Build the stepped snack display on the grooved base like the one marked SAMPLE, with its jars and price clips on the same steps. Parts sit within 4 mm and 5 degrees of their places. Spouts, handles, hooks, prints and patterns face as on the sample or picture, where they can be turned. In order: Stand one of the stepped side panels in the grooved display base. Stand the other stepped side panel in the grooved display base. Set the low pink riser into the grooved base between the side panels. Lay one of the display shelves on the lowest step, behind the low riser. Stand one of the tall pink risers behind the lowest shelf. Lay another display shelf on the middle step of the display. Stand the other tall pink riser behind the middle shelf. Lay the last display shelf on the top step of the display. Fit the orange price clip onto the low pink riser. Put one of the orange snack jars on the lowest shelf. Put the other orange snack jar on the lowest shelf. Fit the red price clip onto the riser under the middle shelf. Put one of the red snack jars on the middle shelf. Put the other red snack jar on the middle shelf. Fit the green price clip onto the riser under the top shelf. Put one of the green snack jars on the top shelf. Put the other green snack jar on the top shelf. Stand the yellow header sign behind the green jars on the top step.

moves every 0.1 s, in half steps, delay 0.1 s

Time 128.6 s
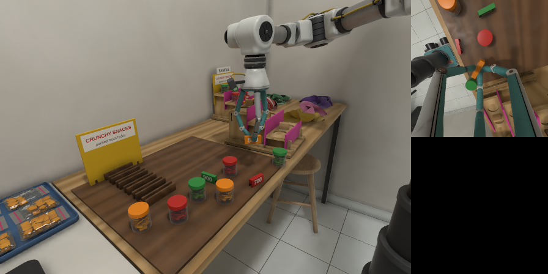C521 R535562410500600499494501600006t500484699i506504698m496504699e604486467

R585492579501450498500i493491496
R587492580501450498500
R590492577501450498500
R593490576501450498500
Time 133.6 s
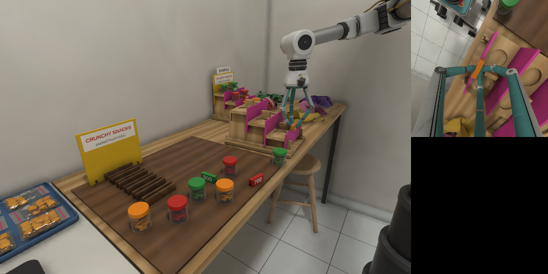C521 R581569450500600497423502564005t500484698i507503698m498503698e665478470

hold
hold
hold
hold
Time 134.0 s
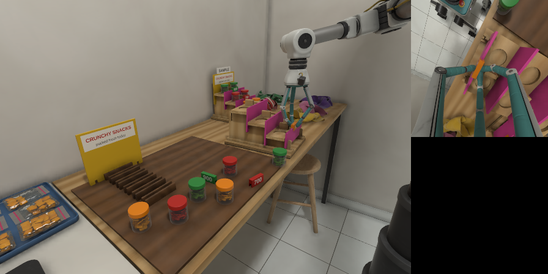C521 R581568450500600497423502564006t500484698i507503698m497503698e665478470

R502500496
R502504496t500519493i493491496m510484493
R502506496t500506498i497497499m503494498
Rt500499500i501500500m499500500
Rt500499500i501501500m499501500
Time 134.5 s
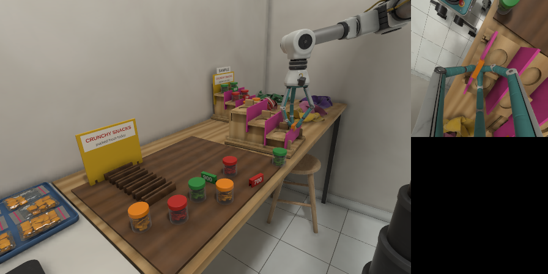C521 R581568450500600497423502564007t500483698i507503698m497504699e665478470

Rt500499500i502501500m498501500
Rt500498500i502501500
Rt500494500i507504500m493503500
Rt500493501i509505501m486506501
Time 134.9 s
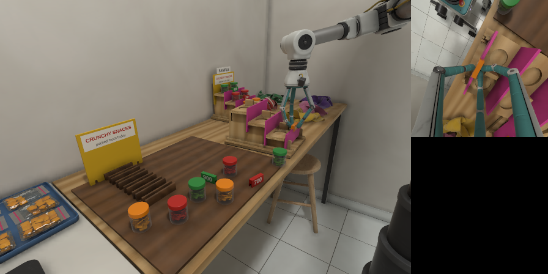C521 R581569450501600497423502564012t500480699i510505698m495506699e665478470

Rt500496501m488505501
Rt500500501
Rt500503500i502501500
Rt500504500
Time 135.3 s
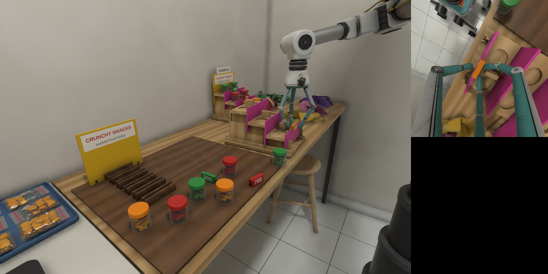C521 R581569450501600497423502564031t500476700i518510699m482511700e665478470

Rt500502500
Rt500501500
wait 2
R499476497
R493452495t500497500i502502500m497501500
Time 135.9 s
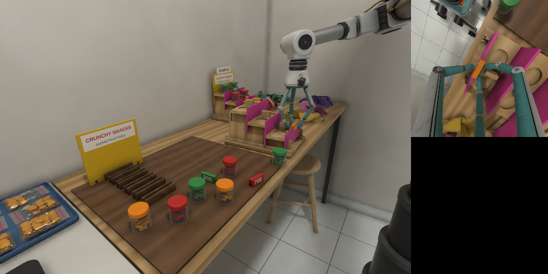C521 R581569450501600497423502564030t500479700i519510699m482511700e665478470

R476430481t500492500i507505500m492504500e482478507
R455426463t500487500i512507500m488507500e452482514
R428442440501502498500t500488500i511506500m489506500
R407464424
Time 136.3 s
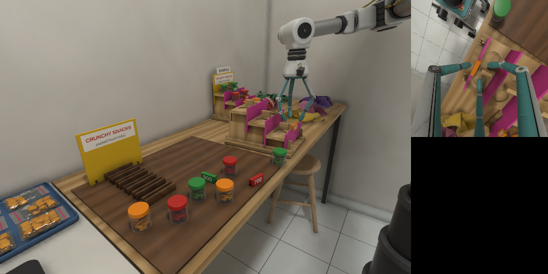C521 R577559447500600497423502564052t500467700i528516699m472516700e663476471

R396484410
R392494404502502501500
R392500402
R396502399
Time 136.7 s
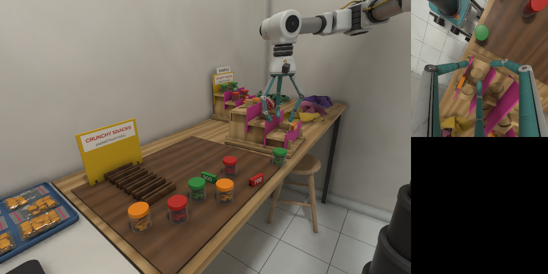C521 R560556434501600498424502565061t500463700i532518699m468518700e642478474

R399504398e359516483
R400504394500502500500
R404502392502502501500
R407502389
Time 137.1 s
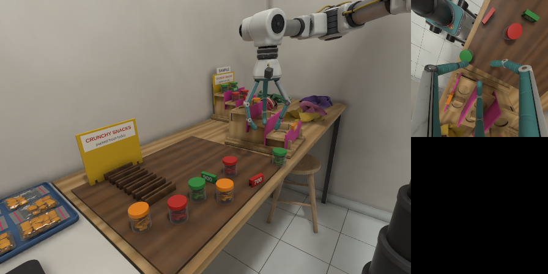C521 R544557418501600498425502566061t500463700i532518699m468518700e617481472

R410502388501502503500
R411502384
R414504383501502503500
R417504380
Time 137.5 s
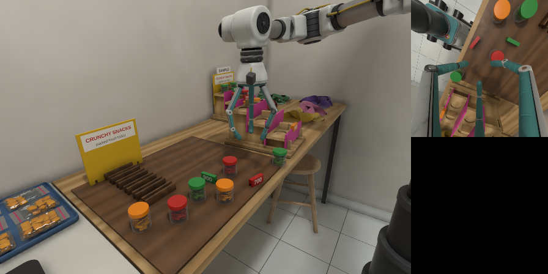C521 R529558400501600499425501567061t500463700i532518699m468518700e595483463

R420504379501502503500
R423506378
R429520383
R438534394500502500500
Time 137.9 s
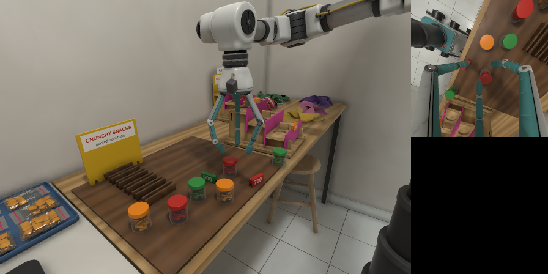C521 R516559381500600500426501567061t500463700i532518699m468518700e575485450

R455548423
R471550452
R488538477501500503500
hold
